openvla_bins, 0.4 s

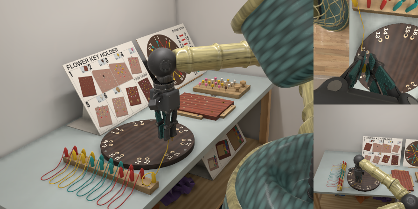R 34 88 1122, 8 92 39, -70 -23 68, 11. Camera 618, -6 -92 -39

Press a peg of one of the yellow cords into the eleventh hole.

128 146 135 128 128 128 0
